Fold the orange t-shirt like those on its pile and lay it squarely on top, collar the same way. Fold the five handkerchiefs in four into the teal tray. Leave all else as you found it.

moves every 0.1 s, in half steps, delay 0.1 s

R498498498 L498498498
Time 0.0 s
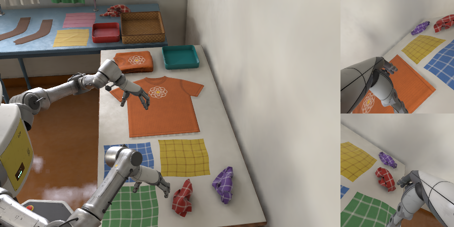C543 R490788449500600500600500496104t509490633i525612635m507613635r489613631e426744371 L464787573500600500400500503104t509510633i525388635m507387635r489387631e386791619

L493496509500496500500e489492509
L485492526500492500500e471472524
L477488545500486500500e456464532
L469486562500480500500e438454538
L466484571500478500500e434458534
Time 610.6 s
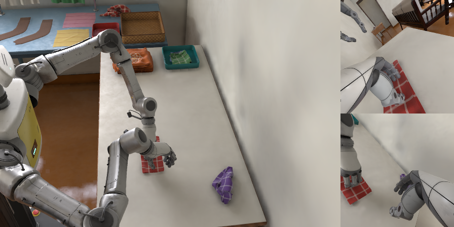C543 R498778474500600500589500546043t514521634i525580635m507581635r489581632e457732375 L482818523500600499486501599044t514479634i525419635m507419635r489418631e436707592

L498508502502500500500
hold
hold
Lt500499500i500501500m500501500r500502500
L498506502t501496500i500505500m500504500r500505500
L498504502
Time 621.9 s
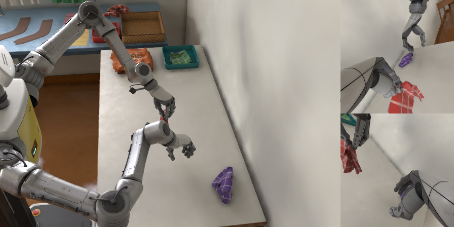C543 R518779487500600500586500551043t514521634i525580635m507581635r489581632e464733390 L504773540515599491414517549000t517459635i521445636m507448636r489449631e416682603

R514502512 L514494512502476502500t503475490
R516502512500498500500 L513494510502476502500t503475490
R516500512 L513494510502476504500t503475490e515488476
R514500512 L515494510503476506500t503475490e517490476
R514500512502498498500 L513494510503476506500t503475490e517490476
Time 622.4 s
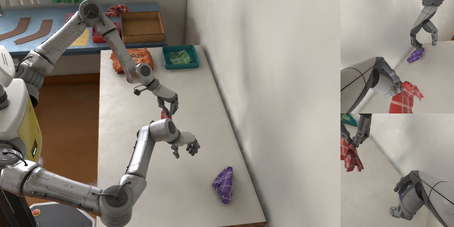C543 R523779491500600500585500552043t514521634i525580635m507581635r489581632e465733395 L509772543514599495405515529000t517459635i521445636m507448636r489449631e418677598

R514500512 L513494508502478504500t503475490e517492478
R512502513500498500500 L513496508502478504500t503475490e518496480
R514502514 L513496510503476506500t503475490e518500480
R514502514 L511496509503478506500t503475490e518502482
R509500511 L509496507502482504500t503475490e516506486
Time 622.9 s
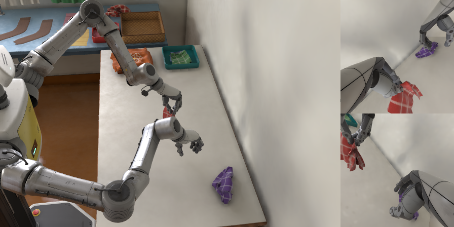C543 R527780495500600500584500554043t514521634i525580635m507581635r489581632e467733400 L513771547509600499401509507000t517459635i521445636m507448636r489449631e421675594

R505498505 L504496503502486502500t503475490e513504488
R500500502 L500498500t503475490
Lt503475490
L498498498500500500500t503475490
Lt503475490
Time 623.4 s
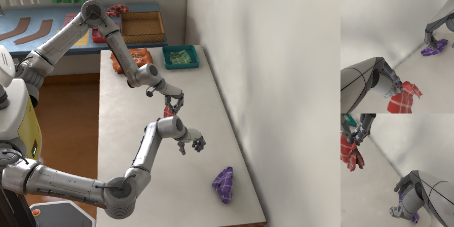C543 R529781496500600500584500554043t514521634i525580635m507581635r489581632e467733403 L514771548507600501400507497000t517459635i521445636m507448636r489449631e423675592

R498498500500498500500 Lt503475490
Lt503475490
Lt503475490
Lt503475490
Lt503475490
R498496496 Lt503475490
L498498498t503475490
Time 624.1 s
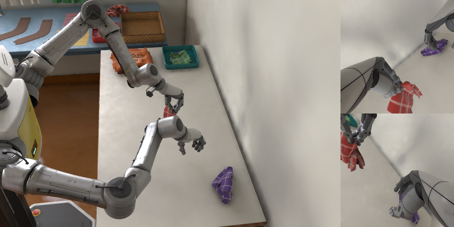C543 R529781497500600500584500554043t514521634i525580635m507581635r489581632e467733403 L514771548507600500400507497000t517459635i521445636m507448636r489449631e423675592

Lt503475490
Lt503475490
Lt503475490
Lt503475490
Lt503475490 B500502500
Lt503475490 B500507500
Lt503475490 B500514500
Lt503475490 B500520500
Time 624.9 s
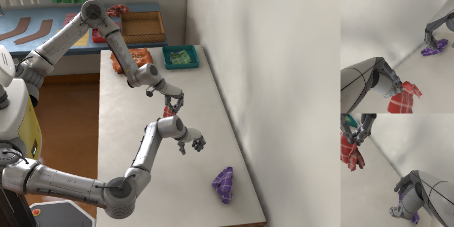C543 R529781497500600500584500554043t514521634i525580635m507581635r489581632e467733404 L514771549507600501400507497000t517459635i521445636m507448636r489449631e423675593

Lt503475490 B500526500
Lt503475490 B500532500
Lt503475490 B500538500
Lt503475490 B500544500
Lt503475490 B501549500
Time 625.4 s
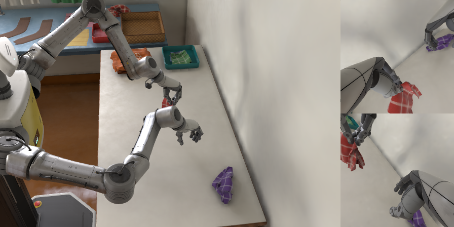C543 R527781515500600500584500554043t514521634i525580635m507581635r489581632e464733424 L512771566507600501400507497000t517459635i521445636m507448636r489449631e420675614

Lt503475490 B501553500
Lt503475490 B500557501
Lt503475490 B500561501
Lt503475490 B500565500
Lt503475490 B500567500
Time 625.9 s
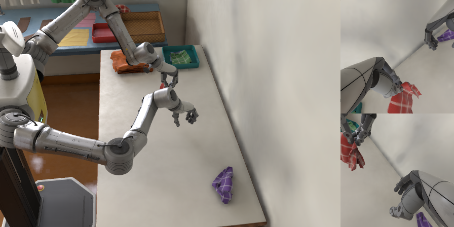C543 R523781543500600500584500555043t514521634i525580635m507581635r489581632e461733449 L508771594507600501400507497000t517459635i521445636m507448636r489449631e417675639

Lt503475490 B501569500
Lt503475490 B501571500
Lt503475490 B500572500
Lt503475490 B500572500
Lt503475490 B500572500
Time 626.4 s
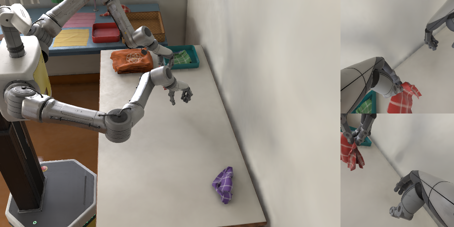C543 R519781581500600500584500554043t514521634i525580635m507581635r489581632e456733487 L504771632507600500400507497000t517459635i521445636m507448636r489449631e412675676

Lt503475490 B500571501
Lt503475490 B501570501
Lt503475490 B501569500
Lt503475490 B500566500
Lt503475490 B500563500
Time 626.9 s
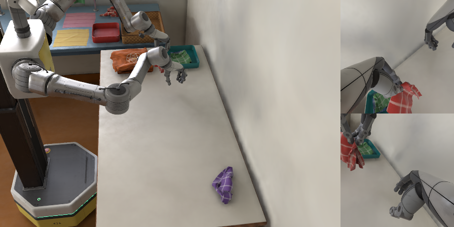C543 R514781620500600500584500555043t514521634i525580635m507581635r489581632e452733526 L499771671507600500400507497000t517459635i521445636m507448636r489449631e407675715

Lt503475490 B501558500
Lt503475490 B500555500
Lt503475490 B500551500
Lt503475490 B500546500
Lt503475490 B500540501
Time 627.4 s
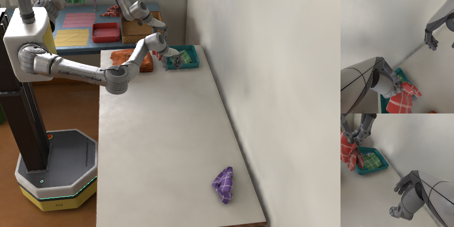C543 R509781651500600500584500555043t514521634i525580635m507581635r489581632e447733557 L494771703507600500400507497000t517459635i521445636m507448636r489449631e403675746

Lt503475490 B500534500
Lt503475490 B501529500
Lt503475490 B501523500
Lt503475490 B500516500
Lt503475490 B500509500
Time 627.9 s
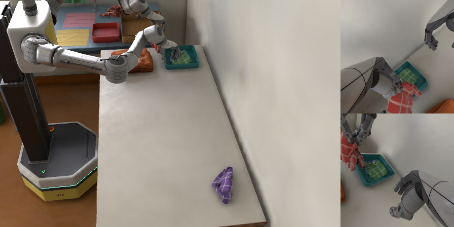C543 R507781669500600500584500555043t514521634i525580635m507581635r489581632e445733575 L492771721507600500400507497000t517459635i521445636m507448636r489449631e401675764

Lt503475490
Lt503475490
Lt503475490
Lt503475490
Lt503475490
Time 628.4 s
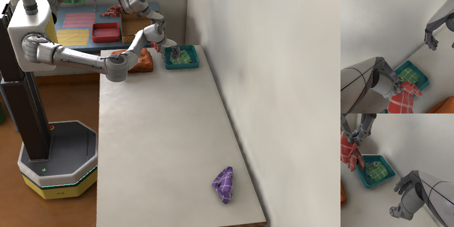C543 R507781671500600500584500555043t514521634i525580635m507581635r489581632e445733577 L492771722507600501400507497000t517459635i521445636m507448636r489449631e400675767

Lt503475490
Lt503475490
Lt503475490
Lt503475490
Lt503475490
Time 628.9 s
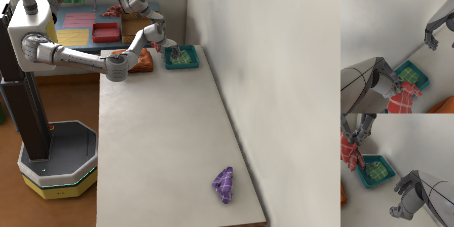C543 R507781671500600500584500555043t514521634i525580635m507581635r489581632e445733577 L492771723507600500400507497000t517459635i521445636m507448636r489449631e400675767

Lt503475490
L498498498t503475490
L503506494t503475490
L511514489500502502500t503475490e521524493
L520522483500504502500t503475490e527536493
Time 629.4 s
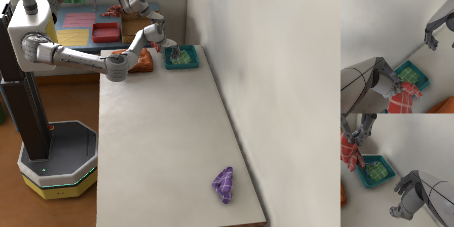C543 R507781671500600500584500555043t514521634i525580635m507581635r489581632e445733577 L493772722507600500400507497000t517459635i521445636m507448636r489449631e402677766

L526528483500504502500t503475490e533544490
L529530486500504504500t503475490e533546490
L527530493499502504500t503475490
L528530497498502502500t503475490e529540486
L530528500500500502500t503475490e527544489
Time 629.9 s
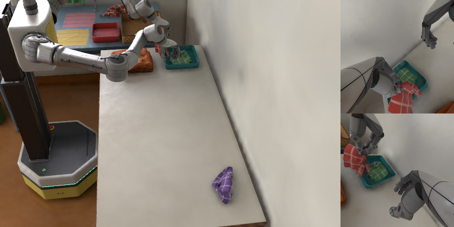C543 R507781671500600500584500555043t514521634i525580635m507581635r489581632e445733577 L499780719503600500400503500000t517459635i521445636m507448636r489449631e408685764

L531528504500500502500t503475490
L533528506500500502500t503475490
L533528504t503475490
L532528502t503475490
L532526502t503475490
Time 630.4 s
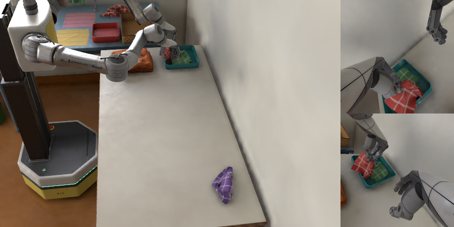C543 R507781671500600500584500555043t514521634i525580635m507581635r489581632e445733577 L510789720500600500400500501000t517459635i521445636m507448636r489449631e416696759

L533524504t503475490
L533524504t503475490
L535524504t503475490
L535526504t503475490e523548473
L533524504t503475490e523550473
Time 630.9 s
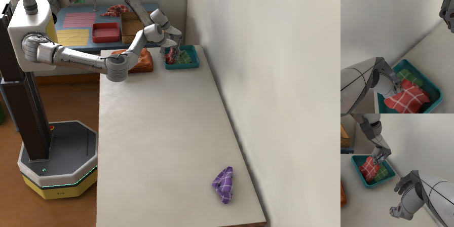C543 R507781671500600500584500555043t514521634i525580635m507581635r489581632e445733577 L520797721500600500400500501000t517459635i521445636m507448636r489449631e421705752

L533526506500500500500t503475490e524548465
L533526504500500502500t503475490
L532526502t503475490
L531526502502500502500t503475490
L527522503t503475490
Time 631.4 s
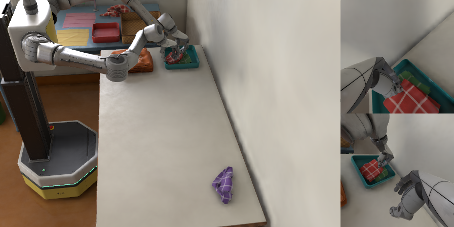C543 R507781671500600500584500555043t514521634i525580635m507581635r489581632e445733577 L529804723498600499400498501000t517459635i521445636m507448636r489449631e426714745

L516516502502498502500t503475490
L506508501t503475490
Lt503475490
Lt503475490
Lt503475490
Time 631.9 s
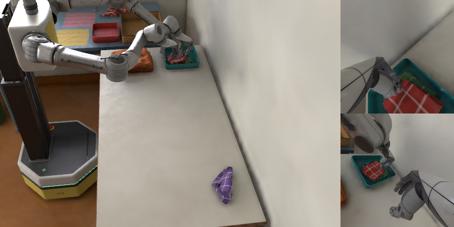C543 R507781671500600500584500555043t514521634i525580635m507581635r489581632e445733577 L533808723496600500400496501000t517459635i521445636m507448636r489449631e428722739

Lt503475490
Lt503475490
L492496499t503475490
Lt503475490
Lt503475490
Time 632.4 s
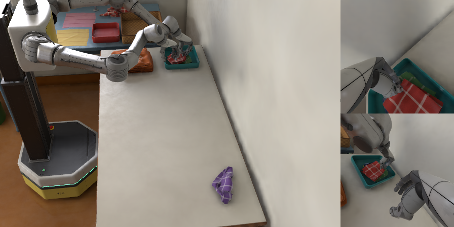C543 R507781671500600500584500555043t514521634i525580635m507581635r489581632e445733577 L533808723497600501400497500000t517459635i521445636m507448636r489449631e428722739

Lt503475490
Lt503475490
Lt503475490
L496496499500504498500t503475490
L500498498500510498500t503475490
L502498498500512498500t503475490
L502500498498512496500t503475490
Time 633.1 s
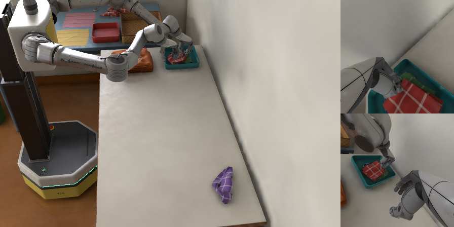C543 R507781671500600500584500555043t514521634i525580635m507581635r489581632e445733577 L534808723497600500400497505000t517459635i521445636m507448636r489449631e428723739

L501498496498514496500t503475490
L502496498500514496500t503475490
L500498498500510498500t503475490
Lt503475490
Lt503475490
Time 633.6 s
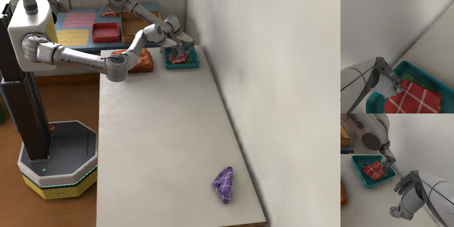C543 R507781671500600500584500555043t514521634i525580635m507581635r489581632e445733577 L536808723500600499401500516000t517459635i521445636m507448636r489449631e428727739

Lt503475490
Lt503475490
Lt502478491i500515494m499506496r500498500
L498496498500502498500t501490496i502505498m500496499r500490501
Lt499506499i504487500m500482501r500483500
L498498496502500498500t498514500i502482501m500480500r500480500
L500496496t497517500i501478500m500484499r500487499
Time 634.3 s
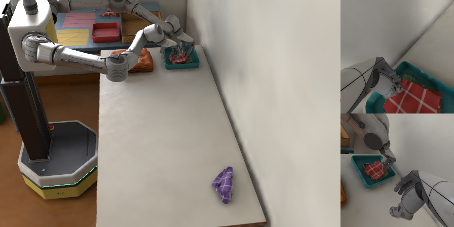C543 R507781671500600500584500555043t514521634i525580635m507581635r489581632e445733577 L536808723500600499401500517005t517460633i524440636m507438636r489437632e428728738

L500494498500500498500t498510500i500490499m500492499r500492500
L498496498i500498499m500497500r500497500
L498496498500500498500
L498496498
L498496498
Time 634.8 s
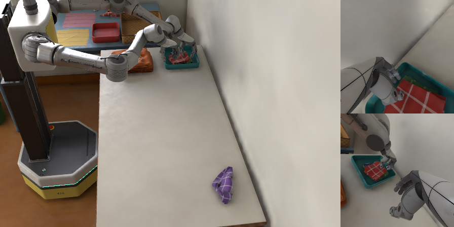C543 R507781671500600500584500555043t514521634i525580635m507581635r489581632e445733577 L538808722502600499401502517031t515473634i525426635m507426636r489426631e428729737

L498496496502500498500
L498496496
L498494498500500498500
L498496498500500498500
hold
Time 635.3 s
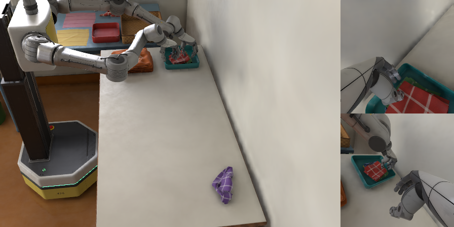C543 R507781671500600500584500555043t514521634i525580635m507581635r489581632e445733577 L539808722503600500401503517031t515473634i525426635m507426636r489425631e429731735

L494496499500500498500
hold
hold
hold
hold
L490496497
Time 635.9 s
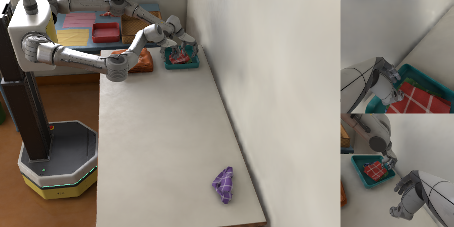C543 R507781671500600500584500555043t514521634i525580635m507581635r489581632e445733577 L540808722504600500402504517031t515473634i525426635m507426636r489425631e429731735

hold
L492494499
hold
hold
L494482499500498500500t500502501i500498500m500498500r500498500
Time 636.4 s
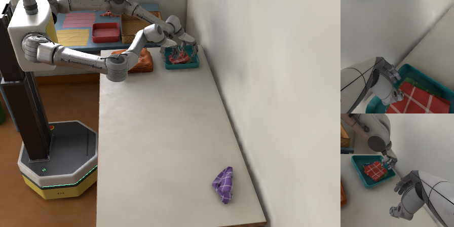C543 R507781671500600500584500555043t514521634i525580635m507581635r489581632e445733577 L540808722504600500402504517031t515473634i525426635m507426636r489425631e428730736

L494464499500496500500t499505501i500494500m500495500r500494500
L494450499500494500500t499505500m500494500r500494500e500466500
L492448501500494500500
L486448504500494500500
L478456505500494502500
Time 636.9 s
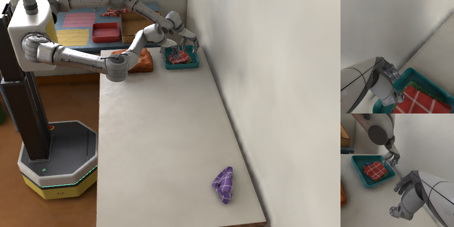C543 R507781671500600500584500555043t514521634i525580635m507581635r489581632e445733577 L540799722504600500401504513042t514478634i525420635m507420636r489420631e428722738

L467460508500492502500
L453466512500494504500
L439470516500494504500e478438537
L434474518500494504500
L438482518500494502500
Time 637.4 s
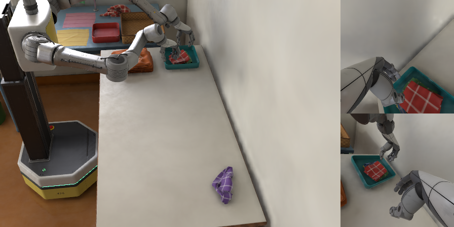C543 R507781671500600500584500555043t514521634i525580635m507581635r489581632e445733577 L530789725502600500400502507043t514479634i525420635m507419636r489419631e423705748

L449492512498496502500
L468498506
hold
hold
hold
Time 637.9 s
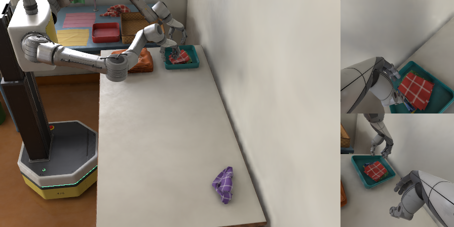C543 R507781671500600500584500555043t514521634i525580635m507581635r489581632e445733577 L520787728501600500400501504043t514479634i525420635m507419636r489419631e418698756

hold
hold
L498498500
L500500500
hold
hold
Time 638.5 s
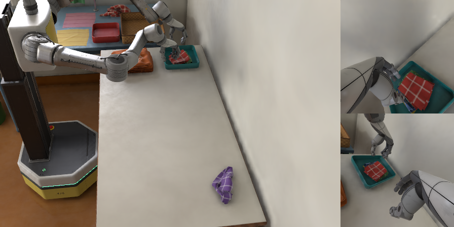C543 R507781671500600500584500555043t514521634i525580635m507581635r489581632e445733577 L521787728500600500400500504043t514479634i525420635m507419636r489419631e418698756

hold
R510500485502502498500t501504500i500498500m500497500r500496500 L500494482502502498500t501496500i500503500m500504500r500504500
R528504466503506496500t501506500i500496500m500495500r500494500 L506492463501504496500t501495500i500505500m500506500r500505500
R544508448503510492500m500495500 L513492444499506494500t501495500i500505500r500505500e518510468
R553510439505512489500t501504500i500496500m500496500r500496500 L518494431499508492500i500502500m500501500r500503500e520514463
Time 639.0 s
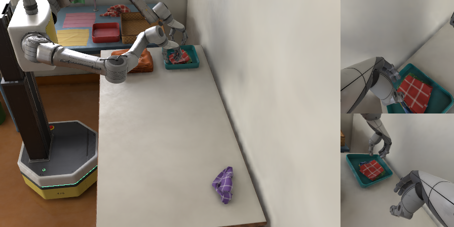C543 R511781667502600501585497552036t514525634i525577635m507577635r489577632e445734575 L522786723502600500400502506035t514475634i525424636m507424636r489423631e419698754

R556510435505512489500t500501500i499500500m500499500 L519494425501510490500t501491498i500505499m500503499r500502500e522520463
R556510435505512491500t500508498i499496499m500498499r500499500 L519498429499510490500t500499500i500501500m500501500e522526463
R559508436505512489500t500501500i500499500m500499500 L522502431497510488500t500496499i500504499m500503499e522532463
R557510439505512489500t500504499i500498500m500498500 L524506433496512486500t499503501i500499500m500499500
R557510437505512489500t500510497i500495499m500496499 L528510432496512486500m500499500
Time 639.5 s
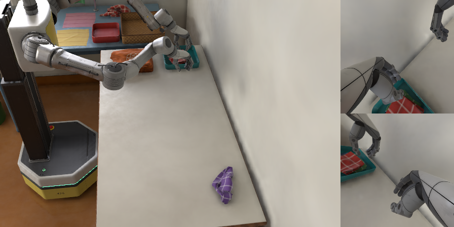C543 R528785649511599505590488542027t515530633i525574635m507574635r489574632e442738568 L529786704511599498402511515026t515470633i525428635m507427635r489426631e424702745

R555508439505512489500t499497501i500500501m500500501 L528512436499512488500
R546508448505510489500m500501501 L524512449499510490500
R532504462503508492500m500502501 L518510464497508490500
R516500480 L506506483t500501500
Lm500501500
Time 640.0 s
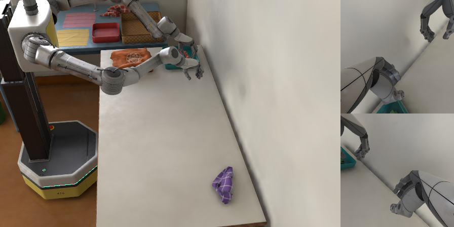C543 R541787635519598507592479533030t515528634i525574636m507573636r489574632e440742565 L537790689519598495405520524029t515472634i525427635m507426635r489426631e428713737

L496498502
hold
hold
hold
R496498502
R497498504 L494500503
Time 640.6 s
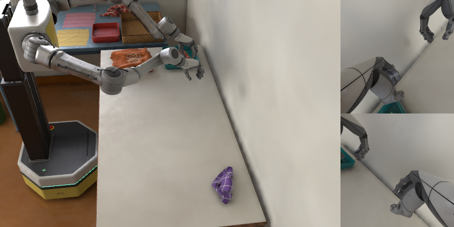C543 R542787635520598507592479533030t515527634i525574636m507573636r489574632e440742565 L537789689520598495405521524030t515473634i525427635m507427635r489426631e428714737

hold
hold
hold
B500499500
B500495500
B500488500
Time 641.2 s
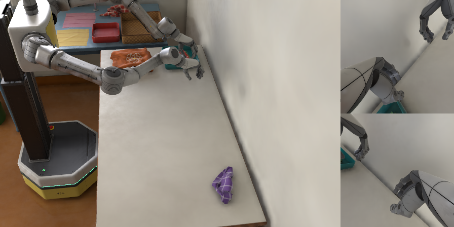C543 R542787636520598507592479533030t515527634i525574636m507573636r489574632e440742565 L537790689520598495405521524030t515473634i525427635m507427635r489426631e428714737

B500482500
B500476500
B500470500
B500465501
B500460501
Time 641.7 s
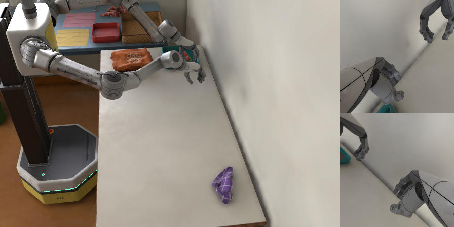C543 R543787625520598507592479533030t515527634i525574636m507573636r489574632e442742554 L538790679520598495405521524030t515473634i525427635m507427635r489426631e430714726

B499454500
B499449500
B500445500
B500442500
B500438500
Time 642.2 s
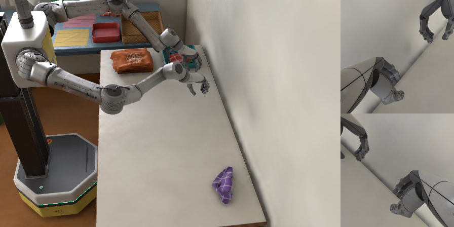C543 R546787600520598507592479533030t515527634i525574636m507573636r489574632e445742529 L542790653520598495405521524030t515473634i525427635m507427635r489426631e433714701

B500435501
B499432501
B499430500
B500428500
B500428500
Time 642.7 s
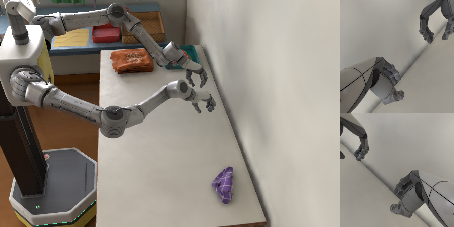C543 R551787564520598507592479533030t515527634i525574636m507573636r489574632e450742493 L546790618520598495405521524030t515473634i525427635m507427635r489426631e437714665

B499428500
B500427501
B500427501
B499429500
B499431500
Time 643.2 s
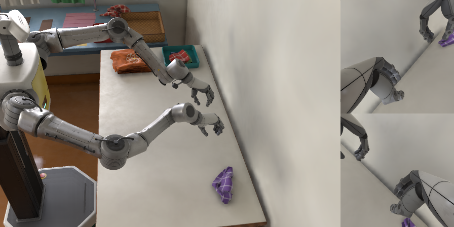C543 R557787521520598507592479533030t515527634i525574636m507573636r489574632e457742446 L552790575520598495405521524030t515473634i525427635m507427635r489426631e444714618

B500432501
B500435501
B500438500
B500442500
B500446500
